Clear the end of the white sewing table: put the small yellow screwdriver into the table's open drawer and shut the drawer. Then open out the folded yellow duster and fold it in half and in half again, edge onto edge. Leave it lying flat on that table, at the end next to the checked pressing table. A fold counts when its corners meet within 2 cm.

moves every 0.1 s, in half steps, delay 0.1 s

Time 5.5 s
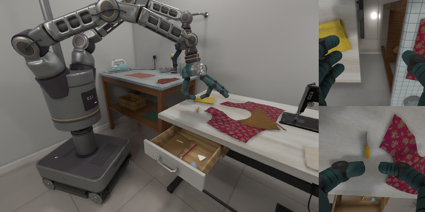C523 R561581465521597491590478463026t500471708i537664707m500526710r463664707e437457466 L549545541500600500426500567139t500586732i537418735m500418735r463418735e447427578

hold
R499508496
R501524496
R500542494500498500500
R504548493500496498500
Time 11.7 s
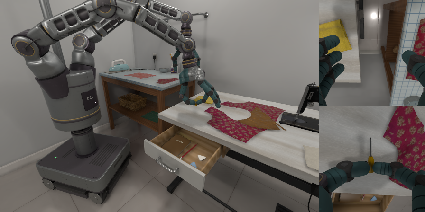C523 R554585453522597490589476461005t500480708i537625731m500514710r463625731e434450459 L549545541500600500426500567139t500586732i537418735m500418735r463418735e447427578

R443494397503518503500
R442494395501518504500
R443494397501518504500
R442496395501520504500
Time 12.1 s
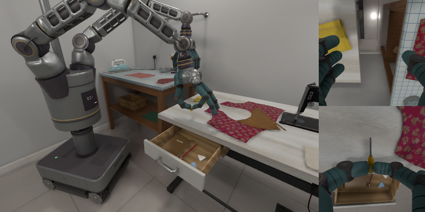C523 R543585432519598489584478450005t500480708i537625731m500514710r463625731e429442448 L549545541500600500426500567139t500586732i537418735m500418735r463418735e447427578

R443494397501520504500
R443494399501518504500
R444496401501518504500
R451506415501516504500
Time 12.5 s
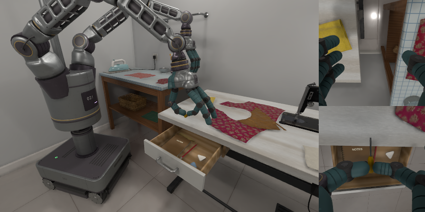C523 R532585411516598488576480439005t500480708i537625731m500514710r463625731e424437439 L549545541500600500426500567139t500586732i537418735m500418735r463418735e447427578

R464520439499510502500
R474536461499506502500
R481548476
R485550483
